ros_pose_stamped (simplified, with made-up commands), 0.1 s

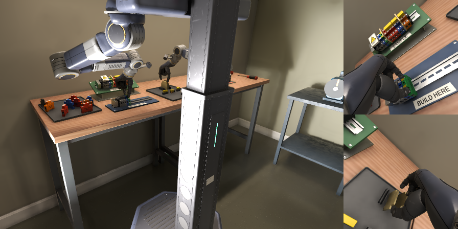R 542 -324 899, 3 1 -100, 99 12 3, 32, tips 15 14 124, 15 80 125, 6 44 74, -10 40 66, -21 39 60. L 417 41 889, 5 0 -100, -100 0 -5, 15, tips 15 -25 125, 15 -65 126, 7 -45 63, -10 -43 57, -22 -42 51. Base. Camera -579 570 1235, 70 -60 -39, -65 -76 3
right_pose: {position: {x: 0.5415, y: -0.3244, z: 0.8993}, orientation: {x: 0.663, y: 0.748, z: 0.013, w: 0.010}}
right_gripper: {position: 0.0323}
right_thumb: {thumb_x: 0.0152, thumb_y: 0.0142, thumb_z: 0.1239}
right_index: {index_x: 0.0148, index_y: 0.0795, index_z: 0.1251}
right_middle: {middle_x: 0.0065, middle_y: 0.0436, middle_z: 0.0741}
right_ring: {ring_x: -0.0098, ring_y: 0.0402, ring_z: 0.0656}
right_little: {little_x: -0.0214, little_y: 0.0393, little_z: 0.0595}
left_pose: {position: {x: 0.4167, y: 0.0407, z: 0.8889}, orientation: {x: -0.706, y: 0.708, z: -0.019, w: 0.019}}
left_gripper: {position: 0.0148}
left_thumb: {thumb_x: 0.0150, thumb_y: -0.0253, thumb_z: 0.1248}
left_index: {index_x: 0.0150, index_y: -0.0653, index_z: 0.1259}
left_middle: {middle_x: 0.0070, middle_y: -0.0448, middle_z: 0.0630}
left_ring: {ring_x: -0.0098, ring_y: -0.0428, ring_z: 0.0566}
left_little: {little_x: -0.0217, little_y: -0.0417, little_z: 0.0509}
base: {forward: 0.0000, left: 0.0000, turn_left: 0.000}

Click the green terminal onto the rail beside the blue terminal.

right_pose: {position: {x: 0.5416, y: -0.3240, z: 0.8874}, orientation: {x: 0.664, y: 0.748, z: 0.014, w: 0.010}}
right_gripper: {position: 0.0250}
right_thumb: {thumb_x: 0.0152, thumb_y: 0.0192, thumb_z: 0.1239}
right_index: {index_x: 0.0148, index_y: 0.0745, index_z: 0.1251}
right_middle: {middle_x: 0.0065, middle_y: 0.0436, middle_z: 0.0742}
right_ring: {ring_x: -0.0098, ring_y: 0.0403, ring_z: 0.0657}
right_little: {little_x: -0.0213, little_y: 0.0395, little_z: 0.0595}
left_pose: {position: {x: 0.4166, y: 0.0409, z: 0.8897}, orientation: {x: -0.705, y: 0.708, z: -0.018, w: 0.018}}
left_gripper: {position: 0.0202}
left_thumb: {thumb_x: 0.0150, thumb_y: -0.0213, thumb_z: 0.1248}
left_index: {index_x: 0.0150, index_y: -0.0703, index_z: 0.1259}
left_middle: {middle_x: 0.0070, middle_y: -0.0448, middle_z: 0.0640}
left_ring: {ring_x: -0.0098, ring_y: -0.0418, ring_z: 0.0566}
left_little: {little_x: -0.0210, little_y: -0.0415, little_z: 0.0510}
